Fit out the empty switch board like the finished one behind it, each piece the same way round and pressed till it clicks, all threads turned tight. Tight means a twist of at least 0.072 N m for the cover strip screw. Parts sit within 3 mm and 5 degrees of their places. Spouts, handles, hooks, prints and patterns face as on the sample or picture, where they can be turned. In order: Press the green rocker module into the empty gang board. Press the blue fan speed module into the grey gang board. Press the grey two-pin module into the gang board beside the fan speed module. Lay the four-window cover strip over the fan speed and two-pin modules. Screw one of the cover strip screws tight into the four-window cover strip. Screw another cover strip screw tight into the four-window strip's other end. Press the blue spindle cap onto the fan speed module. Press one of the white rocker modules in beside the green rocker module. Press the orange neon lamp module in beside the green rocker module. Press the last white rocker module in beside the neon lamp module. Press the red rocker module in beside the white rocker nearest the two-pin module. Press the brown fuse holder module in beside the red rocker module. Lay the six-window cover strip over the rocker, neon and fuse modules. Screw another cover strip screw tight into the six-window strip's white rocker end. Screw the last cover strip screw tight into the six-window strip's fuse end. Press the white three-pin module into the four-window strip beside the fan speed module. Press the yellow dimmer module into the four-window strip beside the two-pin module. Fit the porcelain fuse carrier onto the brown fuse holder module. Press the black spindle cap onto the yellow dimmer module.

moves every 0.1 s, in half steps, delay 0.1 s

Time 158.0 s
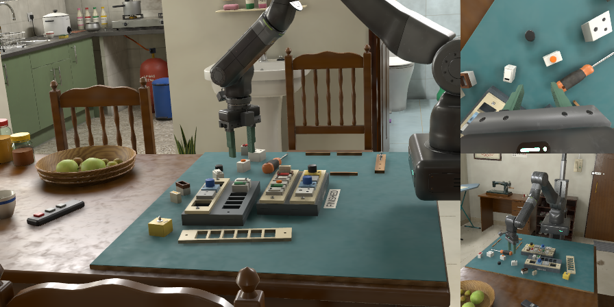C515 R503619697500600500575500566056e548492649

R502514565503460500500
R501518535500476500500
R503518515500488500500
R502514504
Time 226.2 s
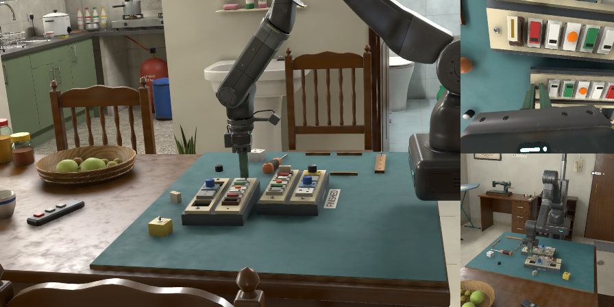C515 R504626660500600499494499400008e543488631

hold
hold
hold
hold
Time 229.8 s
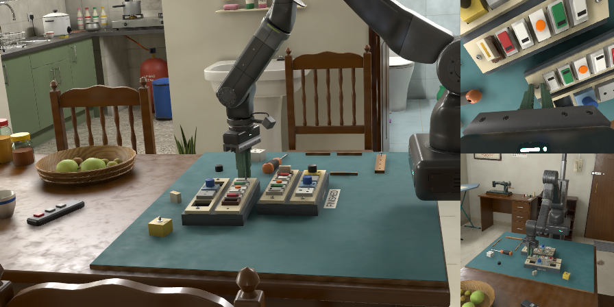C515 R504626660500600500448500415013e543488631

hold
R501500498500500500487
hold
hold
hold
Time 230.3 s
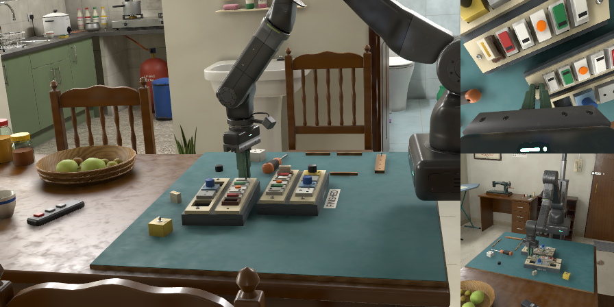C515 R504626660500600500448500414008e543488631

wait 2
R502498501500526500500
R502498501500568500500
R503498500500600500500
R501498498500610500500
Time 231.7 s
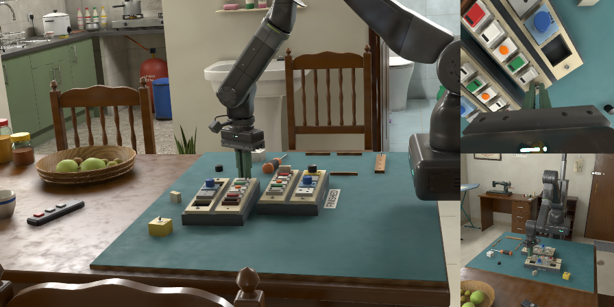C515 R504626660500600500434500576007e543488631

R500498500500612500500
R500498500502610501500
R500498500502610501500
R500498500500612500500
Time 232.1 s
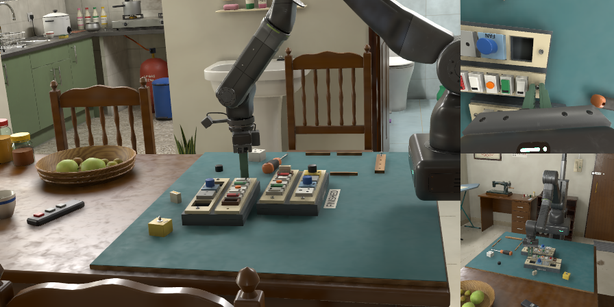C515 R504626660501600500511500599007e543488631

R500498500500612500500
R500498500502612501500
R500498500502612501500
R500498500502610501500
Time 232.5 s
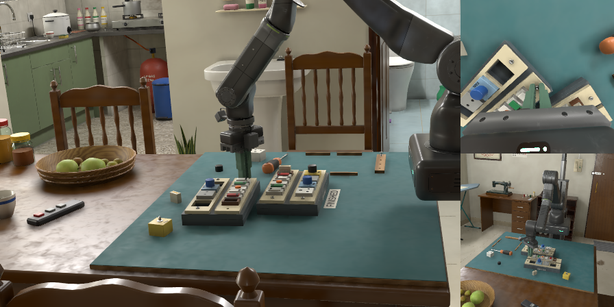C515 R504626660500600500581500559007e543488631

R500498500500610500500
R500498500500612500500
R500498500500612500500
R500498500502612501500
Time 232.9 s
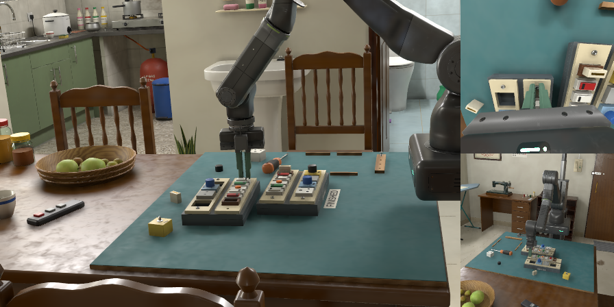C515 R504626660500600500598500480007e543488631

R502498501502612501500
R502498501500610500500
R502498501500610500500
R502498501500612500500
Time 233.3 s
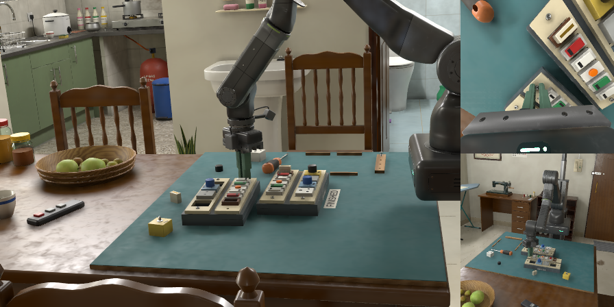C515 R504626660500600500552500414007e543488631

R502498501500588500500
R502498501500542500500
hold
hold
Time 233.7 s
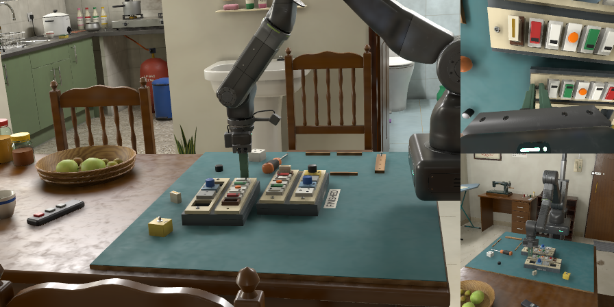C515 R504626660500600500494500400007e543488631

R502498501500500500510
R502498501500500500506
hold
hold
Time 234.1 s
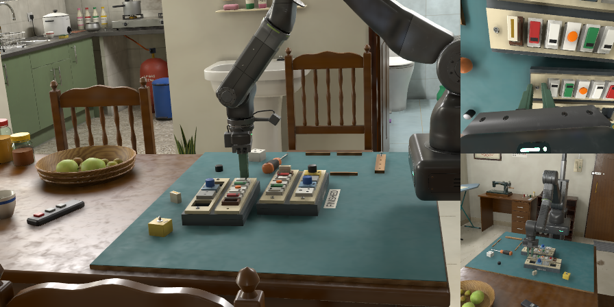C515 R504626660500600500493500400016e543488631

R503498497500492500500
R503498497500454500500
R501498498500412500500
R501500498502392501500
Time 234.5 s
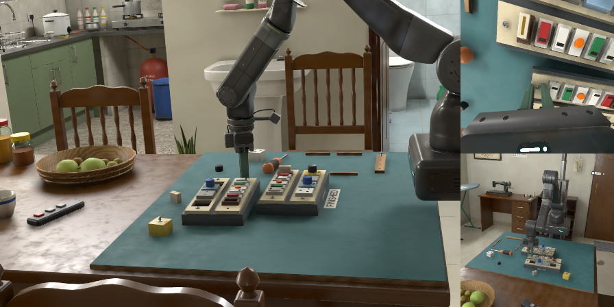C515 R504626660500600500516500401013e543488631

R501500498502388501500
R503498500500388500500
R502498501500388500500
R501498498500390500500
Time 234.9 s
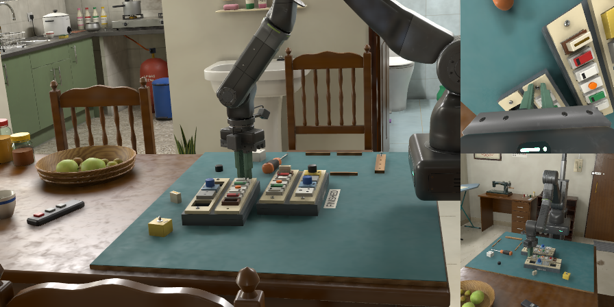C515 R504626660500600500584500446013e543488631

R501498498500390500500
R501498498500388500500
R501498498500388500500
R501500498500388500500
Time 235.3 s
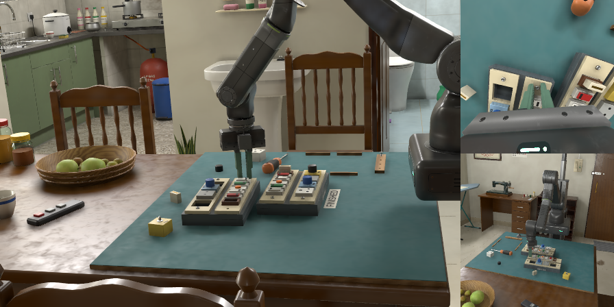C515 R504626660500600500597500525013e543488631

R503500500500390500500
R503498500500390500500
R501498498500388500500
R501498498500388500500
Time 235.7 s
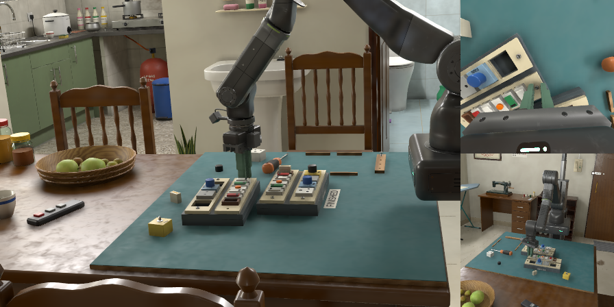C515 R504626660500600500547500588013e543488631

R501498498500388500500
R500498500500390500500
R500500500500390500500
R503500500500388500500
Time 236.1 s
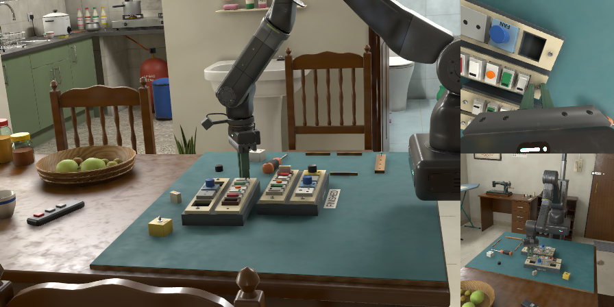C515 R504626660500600500467500594013e543488631

R503498500500388500500
R501498498499388502500
R501498498499390502500
R503498500502390501500
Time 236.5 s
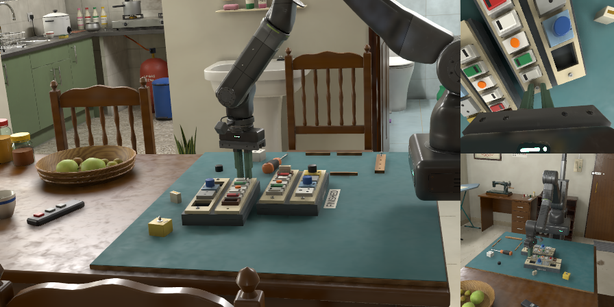C515 R504626660500600499408501539013e543489631

R503498500502388501500
R501498498500388500500
R500498500500388500500
R500500500500388500500
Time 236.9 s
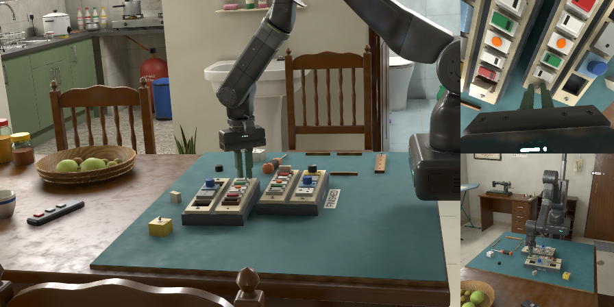C515 R504626660500600500409500459013e543488631

R501500498500396500500
R501498498500436500500
hold
R503498500500496500500
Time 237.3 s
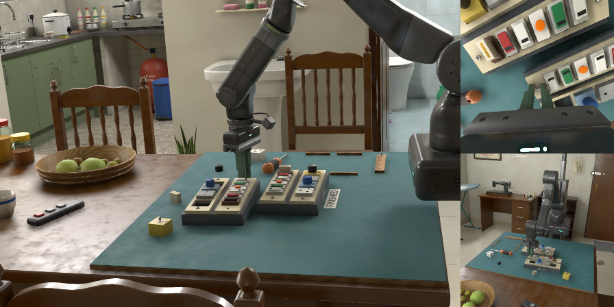C515 R504626660500600500448500415013e543488631

hold
hold
R501498498499502502487
R501500498
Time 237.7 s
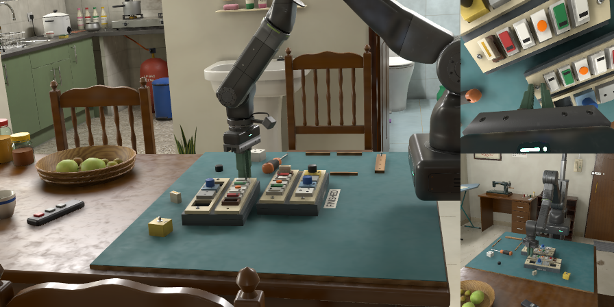C515 R504626660500600500449500414013e543488631

R501500498500500500500
hold
hold
hold
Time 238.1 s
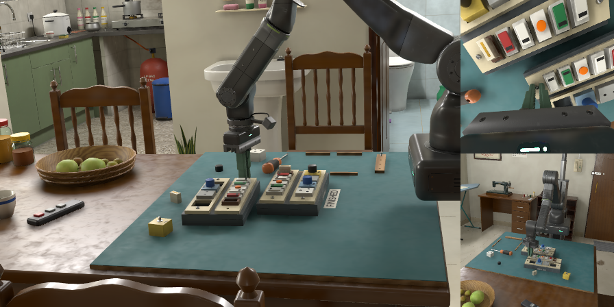C515 R504626660500600500448500414007e543488631

R503498500500508500500
R503498500500546500500
R503498500500588500500
R501498498500606500500
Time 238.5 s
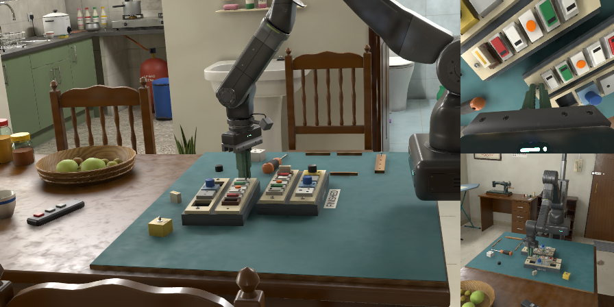C515 R504626660500600500430500429007e543488631

R501498498500610500500
R501498498500612500500
R501498498501612498500
R501498498501610498500
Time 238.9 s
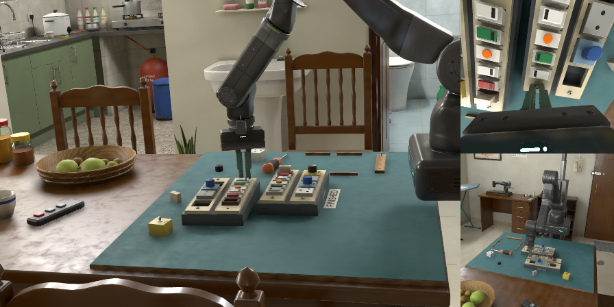C515 R504626660500600500400500503007e543488631

R501498498500610500500
R501498498500612500500
R500498500500612500500
R500498500500612500500
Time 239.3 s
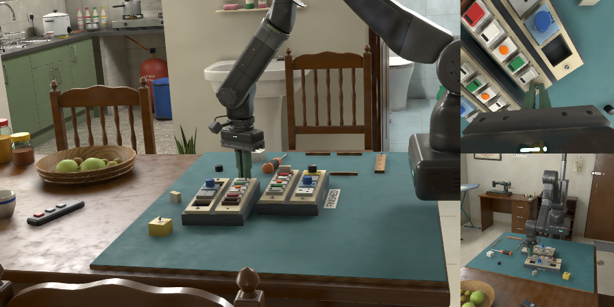C515 R504626660500600500434500576007e543488631

R500498500500612500500
R500498500500610500500
R500498500500610500500
R500498500502612501500
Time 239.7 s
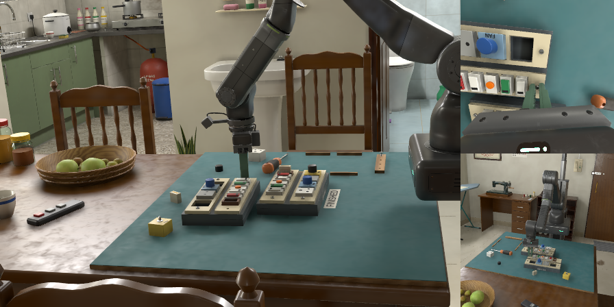C515 R504626660500600500511500599007e543489631

R500498500502612501500
R500498500500612500500
R500498500500612500500
R500498500500610500500
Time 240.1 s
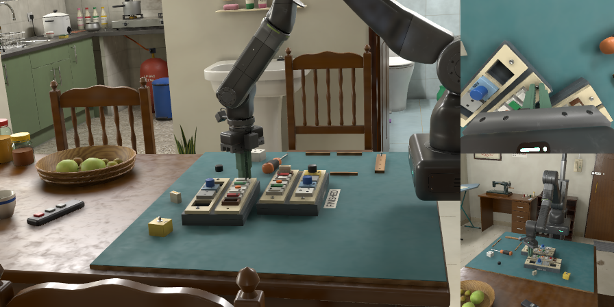C515 R504626660500600500581500559007e543489631

R500498500502610501500
R500498500502612501500
R502498501500612500500
R502498501500612500500
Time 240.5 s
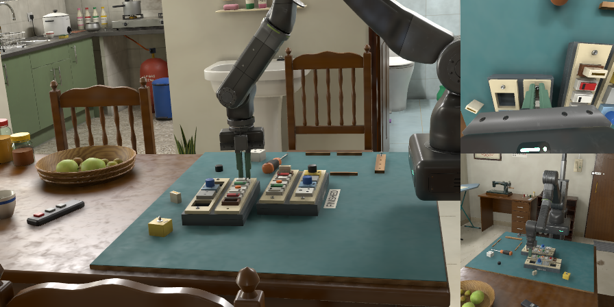C515 R504626660500600500598500480007e543489631

R502498501500612500500
R502498501502610501500
R502498501502610501500
R500498500500612500500
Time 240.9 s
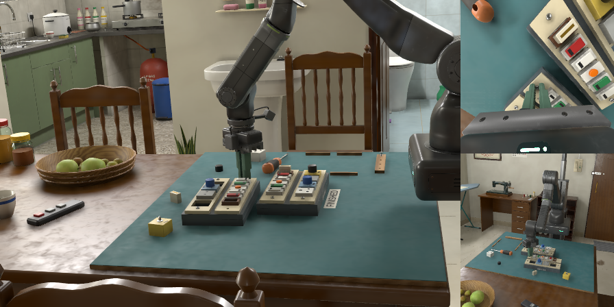C515 R504626660500600500552500414007e543489631

R502498501500604500500
R502498501500566500500
hold
hold
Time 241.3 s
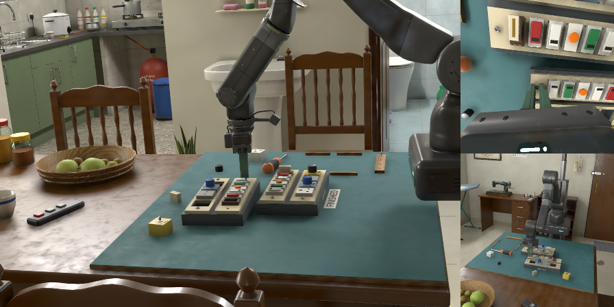C515 R504626660500600500494500400007e543489631

hold
R503498500500500500510
R503498500500500500505
hold
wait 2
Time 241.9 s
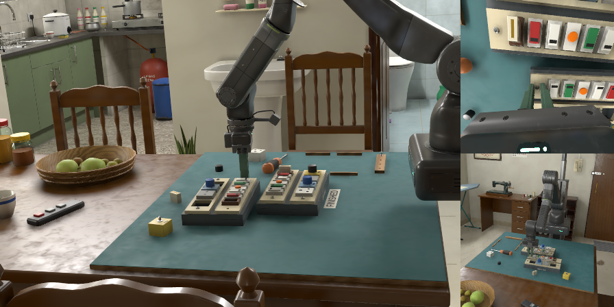C515 R504626660500600500493500400012e543489631

R501498498
R501498498502476501500
R500498500502434501500
R501498498500404500500
R501500498500396500500
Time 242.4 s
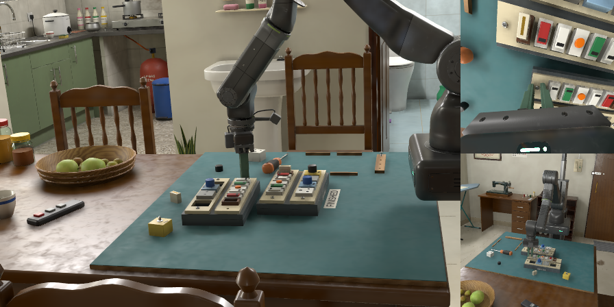C515 R504626660500600500516500401012e543488631

R501500498500394500500
R501498498500394500500
R501498498500394500500
R503498500500394500500
